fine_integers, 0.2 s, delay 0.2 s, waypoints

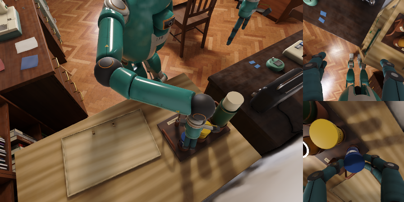R 561 -414 135, 2 0 -100, 44 -90 1, 43, tips 0 -30 145, 12 30 146, -12 32 146. L 490 81 291, 0 -1 -100, 0 -100 1, 126, tips 0 75 145, 12 -74 147, -12 -74 147. Base. Camera 588 -661 742, -35 41 -84, 79 61 -3
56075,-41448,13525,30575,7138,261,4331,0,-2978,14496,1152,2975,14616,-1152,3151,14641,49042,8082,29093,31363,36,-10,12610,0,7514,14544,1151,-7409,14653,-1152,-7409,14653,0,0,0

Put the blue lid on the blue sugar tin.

56037,-41233,11833,30575,7126,267,2884,0,-1072,13920,1152,1507,14250,-1152,1662,14286,49067,8072,29067,31362,36,-12,12610,0,7515,14544,1152,-7410,14652,-1151,-7410,14652,26,20,1
